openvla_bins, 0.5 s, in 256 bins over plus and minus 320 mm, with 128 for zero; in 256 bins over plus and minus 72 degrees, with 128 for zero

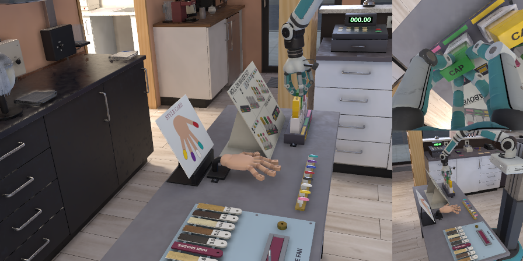R 419 -157 1686, 18 91 36, -92 3 39, 19, tips 0 -20 146, 32 -11 146, 9 14 145, -8 14 146, -29 -9 146. Base. Camera 725, -6 -91 -40

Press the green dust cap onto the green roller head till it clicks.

128 128 128 128 128 128 5 128 128 128 129 128 129 122 130 126 133 130 126 128 128 128 128 128 128
